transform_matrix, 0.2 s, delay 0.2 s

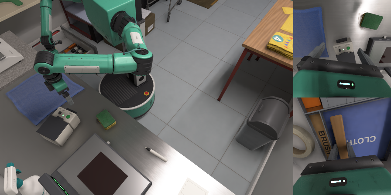R 436 -377 29, -1 0 -100, -19 98 0, 29. L 575 422 495, 0 0 -100, 0 100 0, 110. Base. Camera 609 1068 1229, -35 -44 -83, -77 64 -1
right matrix: -0.981 -0.192 -0.011 0.436 -0.192 0.981 -0.001 -0.377 0.011 0.001 -1.000 0.029; gripper: 0.029
left matrix: -1.000 -0.001 -0.001 0.575 -0.001 1.000 -0.001 0.422 0.001 -0.001 -1.000 0.495; gripper: 0.110
base: 0.000 0.000 0.000

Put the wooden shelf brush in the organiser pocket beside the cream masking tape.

right matrix: -0.981 -0.192 -0.012 0.437 -0.192 0.981 -0.001 -0.401 0.012 0.001 -1.000 0.060; gripper: 0.023
left matrix: -1.000 0.000 -0.001 0.575 0.000 1.000 0.000 0.422 0.001 0.000 -1.000 0.495
